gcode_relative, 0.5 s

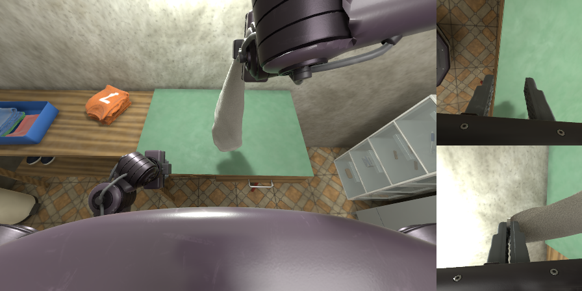R 515 -74 534, 87 -1 -50, -50 0 -87, 3. L 337 191 212, 38 1 -93, 93 2 38, 38. Base. Head 0 60. Camera 120 0 760, 50 0 -87, 0 -100 0

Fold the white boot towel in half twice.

T1 G91 G1 X0.0 Y0.0 Z0.0 A0.0 B0.0 C0.0 S0.0
